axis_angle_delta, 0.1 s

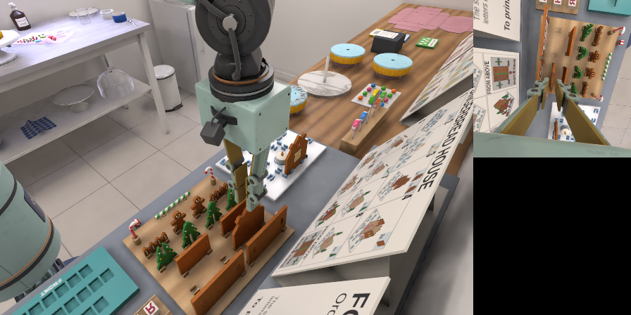R 447 -629 1058, 0 0 -100, 1 100 0, 18. Base. Camera 178 -880 1494, 52 53 -67, 67 -74 -6

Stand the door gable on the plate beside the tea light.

position: 0.0 0.0 -0.5; rotation: -0.54 0.84 -0.04 0.1
base: 0.0 0.0 0.0
